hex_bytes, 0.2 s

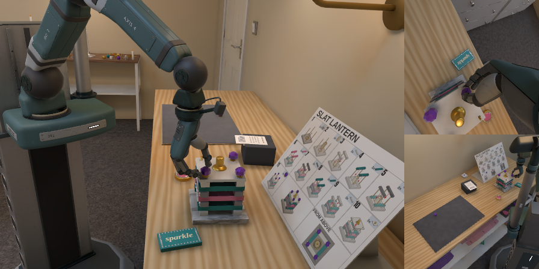R 19 384 694, 54 80 27, -71 60 -36, 19, tips 15 30 124, 21 64 125, 4 65 125. Base. Camera 545, 2 39 92, 100 -5 0

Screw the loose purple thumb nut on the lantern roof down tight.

8347F68077FE4EA3EEC758017F2800800811800800800800800800800
